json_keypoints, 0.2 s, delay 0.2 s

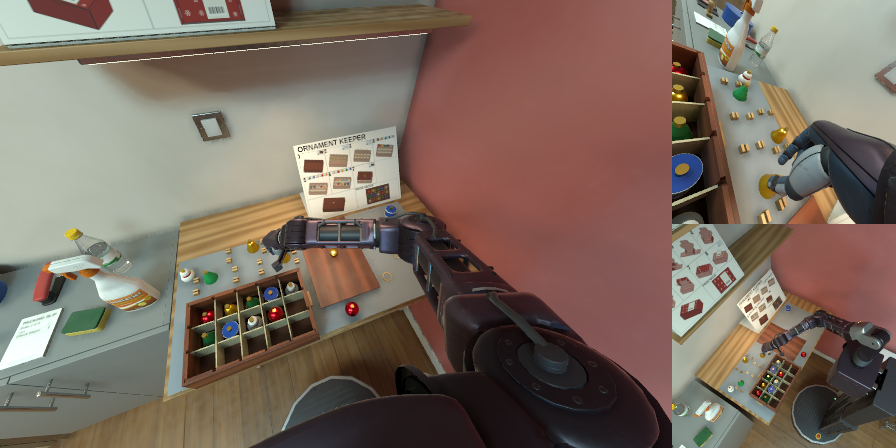R 527 17 122, 5 3 -100, 81 58 6, 8, tips 13 24 105, 13 54 105, 5 36 62, -8 34 55, -18 33 49. Base. Head -20 50. Camera 124 -28 704, 60 -22 -77, -34 -94 0
{"arm": {"points": [520.2, 13.1, 241.9, 515.2, 8.6, 121.3, 538.1, 25.2, 123.0], "thumb": [12.6, 24.3, 104.9], "index": [12.6, 54.0, 105.2], "middle": [5.4, 36.3, 62.3], "ring": [-8.3, 33.8, 55.4], "little": [-18.2, 33.1, 49.5]}, "base": [0.0, 0.0, 0.000], "head": [-0.350, 0.874]}

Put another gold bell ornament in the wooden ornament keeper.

{"arm": {"points": [571.5, -2.7, 221.7, 566.7, -6.9, 101.0, 591.2, 7.4, 102.9], "thumb": [12.6, 24.2, 104.9], "index": [12.3, 53.9, 105.1], "middle": [5.3, 36.5, 61.8], "ring": [-8.3, 34.2, 55.3], "little": [-17.9, 33.1, 48.9]}, "base": [0.1, 0.0, 0.000]}
